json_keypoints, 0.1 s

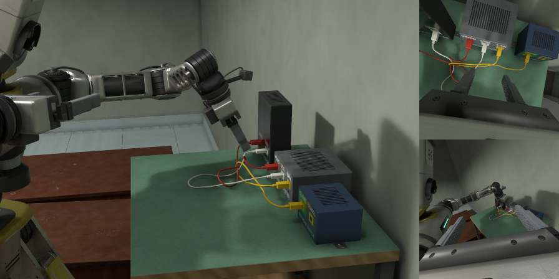R 301 -209 1230, 23 97 -7, 97 -23 8, 110. L 528 212 1017, 42 15 -89, 34 -94 0, 60. Base. Camera 701 -957 1462, -20 92 -35, 98 20 -2
{"right": {"points": [273.1, -325.8, 1238.6, 237.9, -194.7, 1225.1, 364.1, -224.1, 1235.4]}, "left": {"points": [477.9, 194.6, 1124.1, 542.0, 175.0, 1016.9, 515.0, 250.0, 1016.6]}, "base": [0.0, 0.0, 0.000]}

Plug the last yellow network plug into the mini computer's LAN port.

{"right": {"points": [273.0, -325.9, 1238.8, 237.8, -194.7, 1225.3, 364.0, -224.2, 1235.6]}, "left": {"points": [448.9, 198.0, 1150.1, 514.9, 178.6, 1043.9, 487.8, 253.6, 1043.4]}, "base": [0.2, 0.0, 0.000]}
